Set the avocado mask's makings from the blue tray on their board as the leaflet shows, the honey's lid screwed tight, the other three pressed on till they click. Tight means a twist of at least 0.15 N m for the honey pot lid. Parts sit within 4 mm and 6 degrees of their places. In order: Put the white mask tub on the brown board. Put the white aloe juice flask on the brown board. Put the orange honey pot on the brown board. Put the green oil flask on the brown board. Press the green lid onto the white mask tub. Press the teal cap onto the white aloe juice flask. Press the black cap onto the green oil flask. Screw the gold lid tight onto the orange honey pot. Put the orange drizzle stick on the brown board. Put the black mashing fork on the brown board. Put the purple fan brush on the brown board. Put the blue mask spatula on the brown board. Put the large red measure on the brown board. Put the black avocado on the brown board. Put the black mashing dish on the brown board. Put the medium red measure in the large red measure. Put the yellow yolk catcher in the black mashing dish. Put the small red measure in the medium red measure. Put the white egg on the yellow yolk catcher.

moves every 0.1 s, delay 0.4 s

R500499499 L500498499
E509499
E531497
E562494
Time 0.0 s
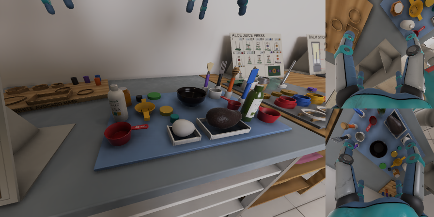C531 R535481339499600501403500477126t500427623i572500623m500572623r428500623e595459312 L432482326499600500597501523126t500573623i573500623m500427623r427500623e393450270 E487531

E595491
E623488
R500498499 L500499499 E640487
E644487
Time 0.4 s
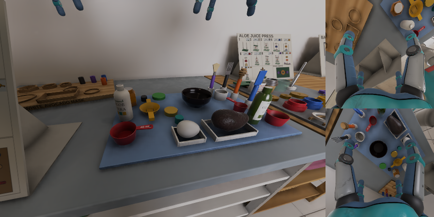C531 R546482335499600501401500488126t500427623i572500623m500572623r428500623e603459301 L443482333499600499599501513126t500573623i573500623m500427623r427500623e399451281 E493530

E635487
E615489
E583492
hold
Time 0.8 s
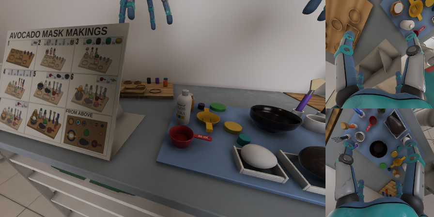C528 R596483295500600501409499542126t500427623i572500623m500572623r428500623e626460236 L507483348499600500591501459126t500573623i573500623m500427623r427500623e442452327 E525527

hold
hold
hold
hold
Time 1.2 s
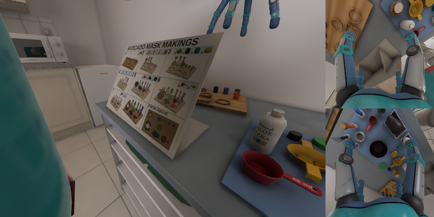C525 R615484251500600501434499575126t500427623i572500623m500572623r428500623e619461185 L555484335499600500567501426126t500573623i573500623m500427623r427500623e487453342 E548525

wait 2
R499497499 L499497499
R499492499e499491498 L499491499e500494499
R499483499e498480497 L499483499e500486498
R499475499e497473497 L499475498e500479497
R498473499e497472498 L499473499e500477497
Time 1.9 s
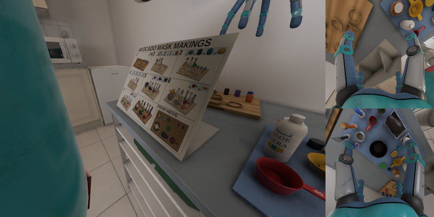C525 R616484248500600501435500576126t500427623i572500623m500572623r428500623e618461182 L558484334499600500565501424126t500573623i573500623m500427623r427500623e490453342 E550525

R499475499e498474498 L499475500e500478498
R500477500e498475498 L500477500e499478498
R500479500e498475498 L500478499e499478498
R499483500e499478497 L499483499e499482499
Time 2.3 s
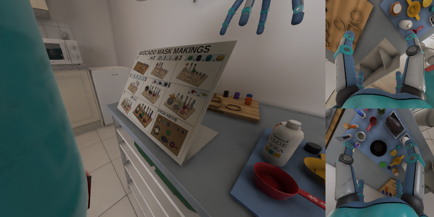C525 R616482248500600501435499576126t500427623i572500623m500572623r428500623e617457181 L558482334499600500565501424126t500573623i573500623m500427623r427500623e490451341 E550525

R499491499e499486497 L499492500e499490501
hold
hold
hold
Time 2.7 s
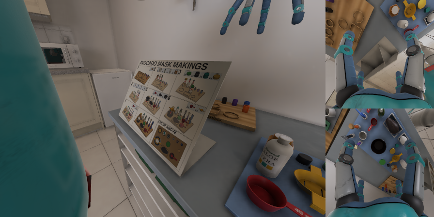C525 R616483248500600501435499576126t500427623i572500623m500572623r428500623e616456181 L558483334499600500565501424126t500573623i573500623m500427623r427500623e490451341 E550525

hold
hold
B498500496
B495500487
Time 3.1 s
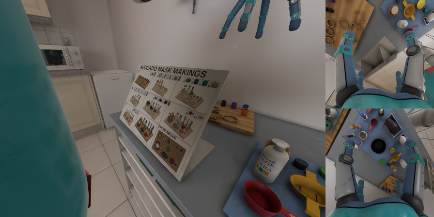C525 R616485248500600501435500576126t500427623i572500623m500572623r428500623e616457180 L558485334499600500565501424126t500573623i573500623m500427623r427500623e490453341 E550525

B491500474
L499497497 B486500462
R499498497 L500498497 B482499452
B479498442
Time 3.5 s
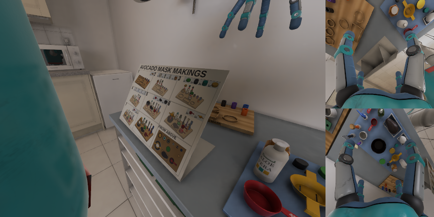C525 R616484248500600501435500576126t500427623i572500623m500572623r428500623e615457179 L558485334499600500565501424126t500573623i573500623m500427623r427500623e490453340 E550525

B476497431
B474496419
R499498499 L500498499 B472495407
R500498498 B470494398
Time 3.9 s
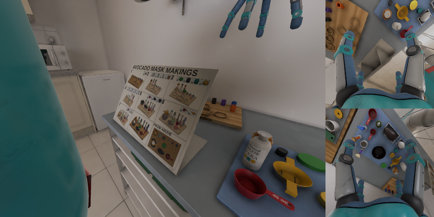C525 R616484248500600501435500576126t500427623i572500623m500572623r428500623e615457177 L558485334499600500565501424126t500573623i573500623m500427623r427500623e491453340 E550525

B470492395
L499498499 B471489395
B473487397
R500499500500501500500 B475485400
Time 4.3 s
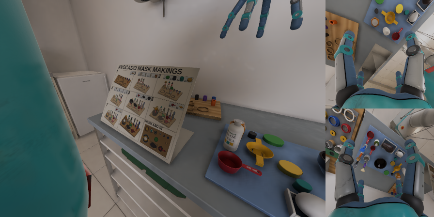C525 R616484248500600501435500576126t500427623i572500623m500572623r428500623e614457175 L558485334499600500565501424126t500573623i573500623m500427623r427500623e492453340 E550525

B477483405
R500498500500500500500 B480481413
B484479422
R500499501 B487477430
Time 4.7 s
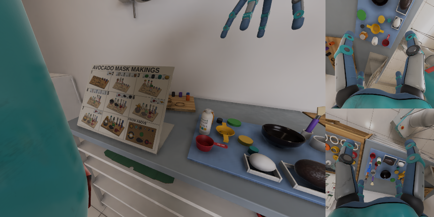C525 R616484247500600501436499576126t500427623i572500623m500572623r428500623e615457176 L558485334499600500565501424126t500573623i573500623m500427623r427500623e493453340 E550525

L500499501 B490476440
B494474452
R500498501
L500499501
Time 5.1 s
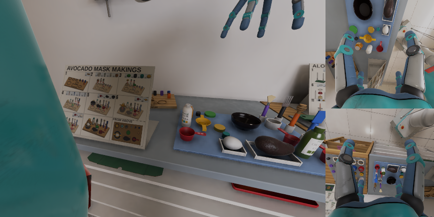C525 R616484247500600501436499577126t500427623i572500623m500572623r428500623e616457178 L558485334499600500565501424126t500573623i573500623m500427623r427500623e492453340 E550525

hold
R497497500
R497497499 L497497498
hold
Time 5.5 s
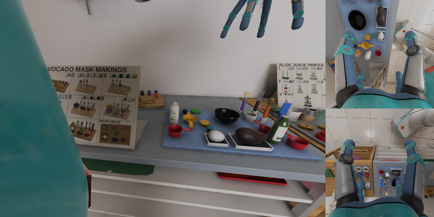C525 R616484248500600501436499577126t500427623i572500623m500572623r428500623e616457180 L558485334499600500565501424126t500573623i573500623m500427623r427500623e490453341 E550525

hold
hold
hold
hold
